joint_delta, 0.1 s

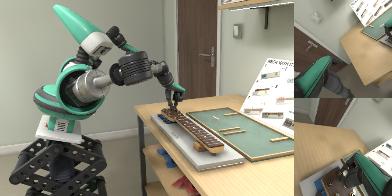R joints 142 53 -117 124 81 -51 46, 517 -94 66, 0 0 -100, 87 49 -1, 2, tips 15 34 124, 16 57 126, 7 45 63, -10 42 56, -22 42 51. L joints 110 75 -45 136 92 -104 58, 403 231 224, 0 0 -100, -100 0 0, 96, tips 15 12 123, 21 -106 124, 4 -106 125, -13 -107 122, -28 -104 102. Torso joints 115. Base. Camera 87 -1277 432, 24 94 -25, 97 -26 -5

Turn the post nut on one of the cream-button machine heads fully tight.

R496439521522403351822498t502513496i503485494r500502500l501499500 L501500500500500499500500 B500500500
